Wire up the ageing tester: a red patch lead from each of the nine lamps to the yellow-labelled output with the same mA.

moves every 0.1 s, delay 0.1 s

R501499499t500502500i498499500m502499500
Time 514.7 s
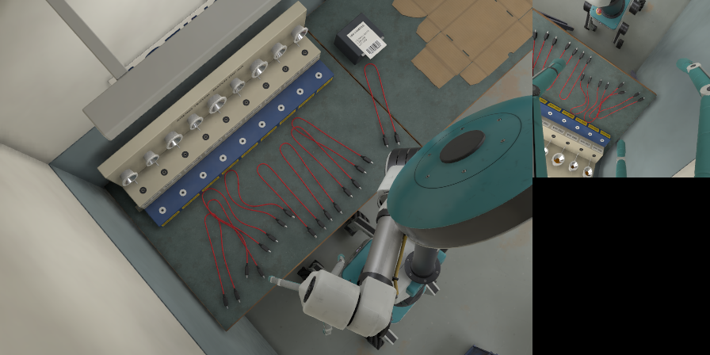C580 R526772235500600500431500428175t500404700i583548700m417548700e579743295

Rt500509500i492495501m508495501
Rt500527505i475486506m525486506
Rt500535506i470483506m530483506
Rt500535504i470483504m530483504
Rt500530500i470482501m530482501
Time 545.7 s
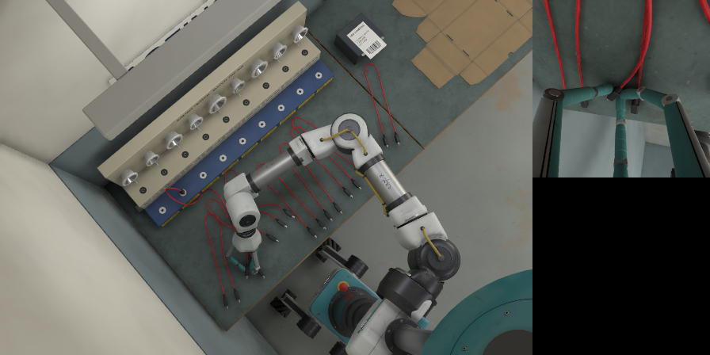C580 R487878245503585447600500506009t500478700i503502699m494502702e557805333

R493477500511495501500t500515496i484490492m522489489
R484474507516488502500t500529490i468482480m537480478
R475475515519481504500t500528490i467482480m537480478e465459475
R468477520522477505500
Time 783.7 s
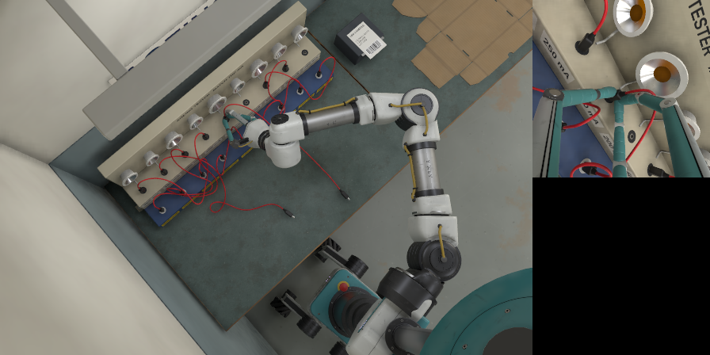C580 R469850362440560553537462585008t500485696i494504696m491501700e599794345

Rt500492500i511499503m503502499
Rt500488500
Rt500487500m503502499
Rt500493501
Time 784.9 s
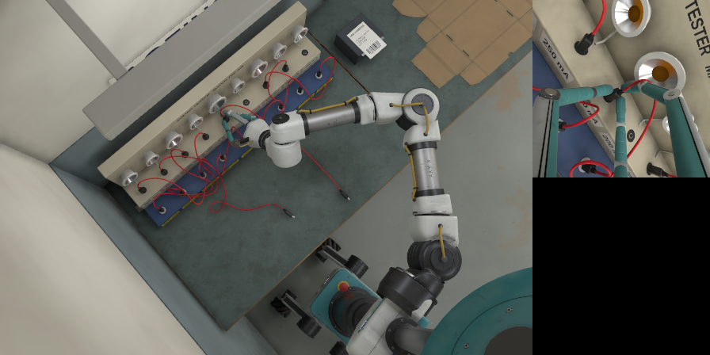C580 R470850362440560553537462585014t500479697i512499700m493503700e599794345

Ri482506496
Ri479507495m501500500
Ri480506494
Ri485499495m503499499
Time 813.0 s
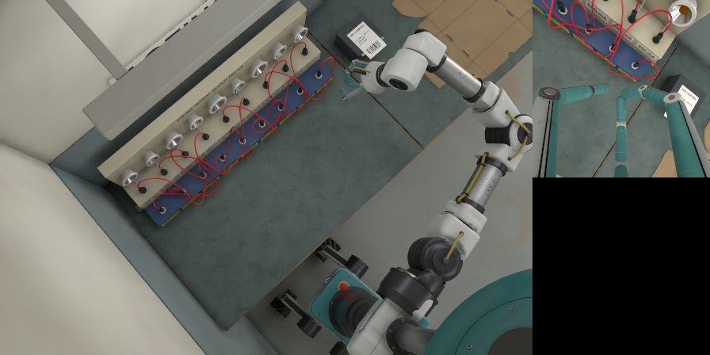C580 R561826379470592527567500574014t500474700i506503699m494504700e659794329

R500499498500500499500
hold
hold
hold
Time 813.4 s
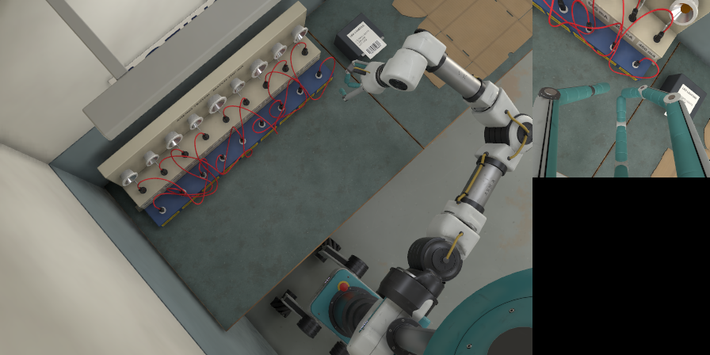C580 R561826378471592526567500574014t500474700i506503699m494504700e658793329

hold
hold
hold
hold
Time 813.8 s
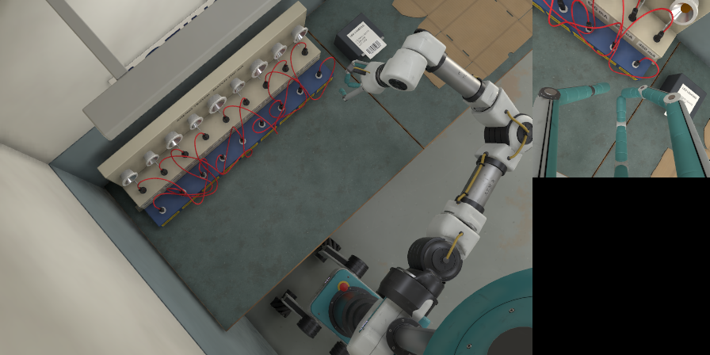C580 R561826378471592526567500574014t500474700i506503699m494504700e658793329

hold
hold
hold
hold
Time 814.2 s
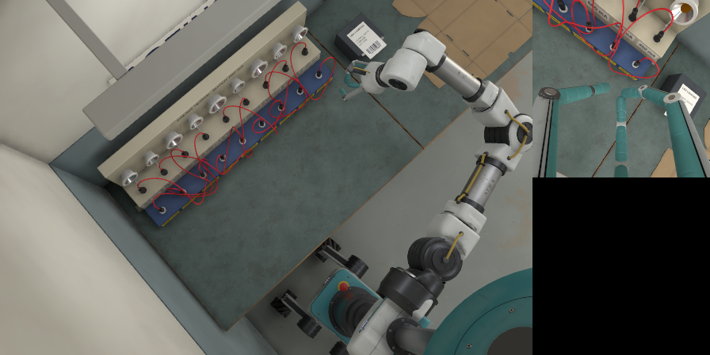C580 R561826378471592526567500574014t500474700i506503699m494504700e658793329

done
